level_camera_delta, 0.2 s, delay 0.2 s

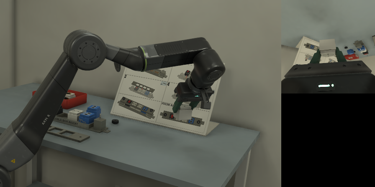R 173 366 1284, -21 78 59, -94 1 -35, 47. Base. Camera 1352, 2 24 97, 100 -8 0

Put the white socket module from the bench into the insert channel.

R403500540500480501490 B500500500
